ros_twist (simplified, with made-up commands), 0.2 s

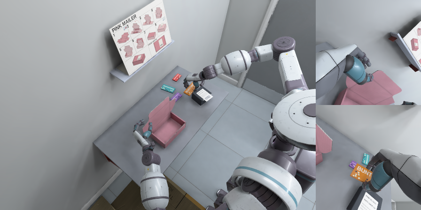R 699 -311 1012, 1 0 -100, 100 5 1, 51, tips 22 21 153, 30 92 155, 6 92 154. L 702 184 1107, 38 -91 -17, -92 -39 0, 30, tips 21 -33 153, 30 -83 155, 6 -83 155. Base. Camera 167 591 2212, 42 -41 -81, -75 -66 -5

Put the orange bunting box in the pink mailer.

right_twist: {linear: {x: -0.192, y: 0.245, z: -0.015}, angular: {x: 0.00, y: 0.00, z: -0.15}}
right_gripper: {position: 0.036}
right_thumb: {thumb_x: 0.000, thumb_y: 0.000, thumb_z: 0.000}
right_index: {index_x: 0.000, index_y: 0.000, index_z: 0.000}
right_middle: {middle_x: 0.000, middle_y: 0.000, middle_z: 0.000}
left_twist: {linear: {x: 0.000, y: 0.000, z: 0.000}, angular: {x: 0.00, y: 0.00, z: 0.00}}
left_gripper: {position: 0.030}
left_thumb: {thumb_x: 0.000, thumb_y: 0.000, thumb_z: 0.000}
left_index: {index_x: 0.000, index_y: 0.000, index_z: 0.000}
left_middle: {middle_x: 0.000, middle_y: 0.000, middle_z: 0.000}
cmd_vel: {linear: {x: 0.000, y: 0.000}, angular: {z: 0.00}}
